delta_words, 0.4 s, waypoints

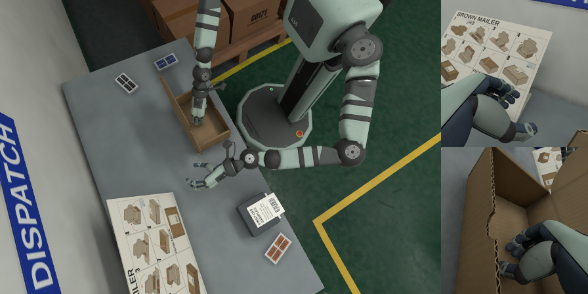R -54 963 438, 0 100 0, -21 0 -98, 18, tips 13 23 104, 18 53 105, 3 55 105, -10 56 102. L -71 838 175, -86 43 29, 36 9 93, 44, tips 13 -11 104, 17 -68 106, 4 -68 105, -10 -68 103. Base. Camera 977, 3 95 31, 100 -3 0

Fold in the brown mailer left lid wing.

R down 10 away 4 tipaway 1 open 5t499498500i500505501m500501500r500500500 L left 2 up 4 away 18 tipaway 6 ccw 4 open 1t500500500i500500500m500500500r500500500 B500500500
